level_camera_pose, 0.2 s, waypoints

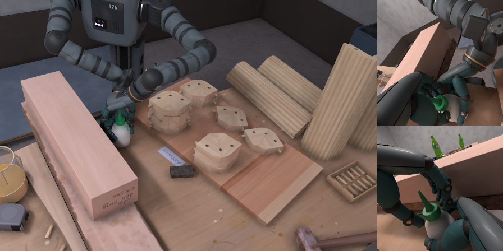R -138 876 895, 48 51 -71, -82 -1 -57, 47, tips 25 14 124, 25 74 125, 7 78 124, -10 44 56, -22 42 51. L -141 818 907, 0 100 0, 98 0 -19, 37, tips 15 -21 125, 21 -73 125, 4 -73 126, -12 -73 122, -27 -75 109. Camera 921, 7 67 74, 99 -10 0
R466719474548551429418499443047t500500500i500500500m500500500r500500500l500500500 L465704477500600500598500481037t500500500i500500500m500500500r500500500l500500500

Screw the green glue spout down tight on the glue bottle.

R466721475549551429418500443032t494532492i498486497m499486497r500499500 L464705477500600500591500542037
